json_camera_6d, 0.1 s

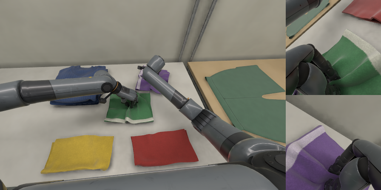R 71 -129 762, 0 59 81, 19 -79 58, 3, tips 17 30 123, 24 49 124, 6 49 125, -13 48 122. L -67 61 613, 2 62 78, -100 3 0, 3, tips 13 -30 123, 24 -49 124, 6 -51 125, -13 -49 121. Base. Head -5 52. Camera 1365, 0 -62 -79
{"right": {"position": [0.071, -0.129, 0.762], "rotation": [-0.981, -0.159, 0.111, 0.194, -0.793, 0.578], "gripper": 0.003, "thumb": [0.017, 0.030, 0.123], "index": [0.024, 0.049, 0.124], "middle": [0.006, 0.049, 0.125], "ring": [-0.013, 0.048, 0.122]}, "left": {"position": [-0.067, 0.061, 0.613], "rotation": [0.025, 0.784, -0.621, -0.999, 0.032, 0.001], "gripper": 0.003, "thumb": [0.013, -0.030, 0.123], "index": [0.024, -0.049, 0.124], "middle": [0.006, -0.051, 0.125], "ring": [-0.013, -0.049, 0.121]}, "base": [0.000, 0.000, 0.000], "head": [-0.086, 0.909]}

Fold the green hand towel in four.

{"right": {"position": [0.071, -0.135, 0.754], "rotation": [-0.981, -0.160, 0.111, 0.194, -0.792, 0.578], "gripper": 0.000, "thumb": [0.023, 0.071, 0.103], "index": [0.022, 0.024, 0.110], "middle": [0.006, 0.035, 0.117], "ring": [-0.012, 0.048, 0.121]}, "left": {"position": [-0.068, 0.054, 0.605], "rotation": [0.025, 0.782, -0.622, -1.000, 0.031, -0.001], "gripper": 0.000, "thumb": [0.022, -0.073, 0.102], "index": [0.022, -0.025, 0.111], "middle": [0.006, -0.037, 0.118], "ring": [-0.013, -0.047, 0.121]}, "base": [0.000, 0.000, 0.000], "head": [-0.086, 0.908]}
